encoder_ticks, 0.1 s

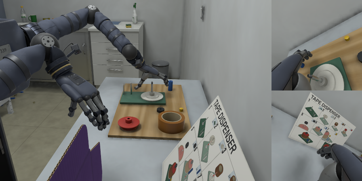R joints 78 27 -65 110 -131 102 -110, 539 -61 218, 0 0 -100, 100 0 0, 96, tips 15 -12 123, 21 106 124, 4 106 125, -13 107 122, -28 104 102. L joints -39 108 13 105 52 -49 87, 503 518 79, 1 2 -100, -78 -62 -2, 96, tips 15 34 108, 21 -127 109, 4 -128 110, -13 -129 107, -30 -123 86. Torso joints 654. Base. Camera 918 -534 556, -40 83 -40, 90 43 -1
2937,2353,1304,3305,558,3205,792,96,15,-12,123,21,106,124,4,106,125,-13,107,122,-28,104,102,1606,3273,2192,3242,2638,1489,3032,96,15,34,108,21,-127,109,4,-128,110,-13,-129,107,-30,-123,86,654,0,0,2048

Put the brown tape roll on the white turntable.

2937,2354,1304,3304,558,3204,791,96,15,-12,123,21,106,124,4,106,125,-13,107,122,-28,104,102,1678,3288,2191,3255,2709,1444,2979,96,15,31,112,21,-125,112,4,-125,112,-13,-124,110,-29,-121,88,654,0,0,2048
